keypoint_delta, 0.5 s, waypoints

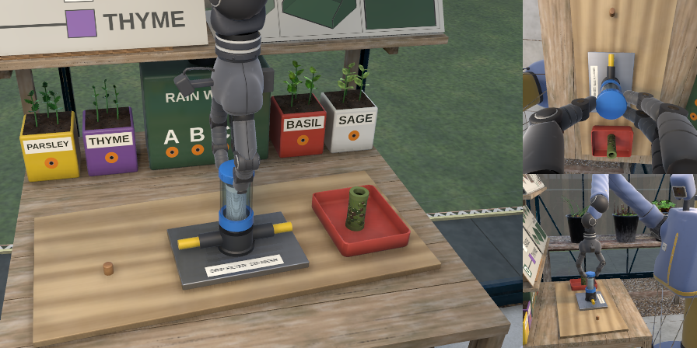R -23 478 769, 0 100 0, -25 0 97, 41, tips 0 -32 176, 15 31 177, -15 32 177. Camera 648, 1 54 84, 100 -3 0

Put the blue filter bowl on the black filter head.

R501500500480500514518500487t500524492i500482495m500481495
